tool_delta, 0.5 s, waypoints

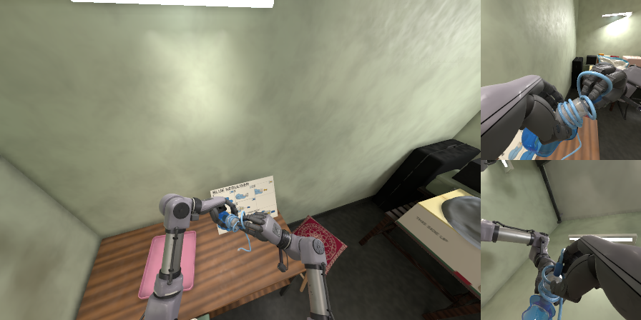R 6 548 292, -92 18 34, -19 -98 0, 25, tips 17 27 123, 22 68 124, 5 66 123, -11 40 63, -27 38 57. L -39 571 329, 55 80 -24, -58 16 -80, 34, tips 13 -19 124, 23 -73 125, 5 -64 126, -12 -43 55, -28 -40 50. Base. Head 6 40. Camera 1028, 0 64 77, 100 0 0

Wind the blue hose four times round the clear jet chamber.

R502499506516498508496t498502500i500497500m500500501r500500495l500500496 L501499502500500500485t504473493i499514497m500514494r500500500l500500500 B500500500 E499500
